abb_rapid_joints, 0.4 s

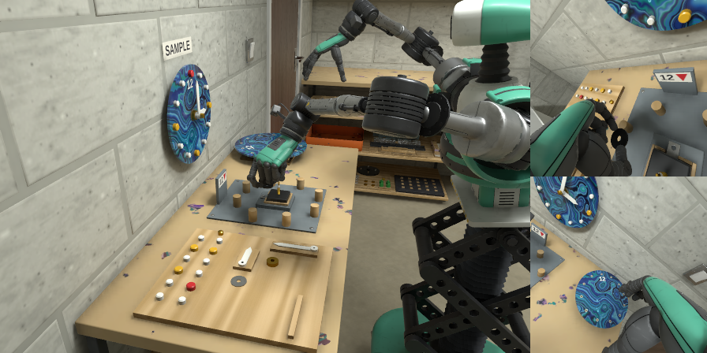R joints 139 62 -96 114 -90 86 -128, 479 -209 294, 0 0 -100, 100 0 0, 96, tips 15 -12 123, 21 106 124, 4 106 125, -13 107 122, -28 104 102. L joints 121 34 -116 100 71 -90 115, 564 177 83, 0 1 -100, -63 -78 -1, 13, tips 17 -29 106, 18 -69 107, 6 -45 63, -10 -41 57, -22 -41 52. Torso joints 216. Base. Camera 349 1050 528, 23 -88 -42, -97 -25 0
T_ROB_R: MoveAbsJ [139.0,61.9,-96.2,114.4,-90.2,86.2,-127.5], vmax, fine, tool0;
T_ROB_R: g_MoveTo 96.0;
T_ROB_R: Set_thumb [14.9,-12.0,123.1];
T_ROB_R: Set_index [21.1,105.6,124.2];
T_ROB_R: Set_middle [3.9,106.3,125.3];
T_ROB_R: Set_ring [-12.5,106.7,121.6];
T_ROB_R: Set_little [-28.2,104.4,102.2];
T_ROB_L: MoveAbsJ [121.1,34.3,-115.7,99.7,71.3,-89.6,114.9], vmax, fine, tool0;
T_ROB_L: g_MoveTo 13.3;
T_ROB_L: Set_thumb [17.3,-28.6,106.5];
T_ROB_L: Set_index [17.5,-69.1,107.1];
T_ROB_L: Set_middle [6.2,-44.7,63.0];
T_ROB_L: Set_ring [-9.7,-40.9,57.0];
T_ROB_L: Set_little [-21.6,-40.9,51.6];
Set_torso [215.6];
Set_base [0.0,0.0,0.0];

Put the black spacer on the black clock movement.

T_ROB_R: MoveAbsJ [138.8,61.8,-96.3,114.5,-90.4,86.0,-127.4], vmax, fine, tool0;
T_ROB_L: MoveAbsJ [118.2,26.2,-113.5,97.8,72.9,-92.0,120.8], vmax, fine, tool0;
T_ROB_L: g_MoveTo 0.0;
T_ROB_L: Set_thumb [18.0,-32.7,105.1];
T_ROB_L: Set_index [18.1,-65.3,105.9];
T_ROB_L: Set_middle [6.2,-44.9,63.0];
T_ROB_L: Set_ring [-10.2,-43.2,55.8];
T_ROB_L: Set_little [-21.1,-40.5,51.9];
Set_torso [217.0];
Set_base [0.1,0.0,0.0];
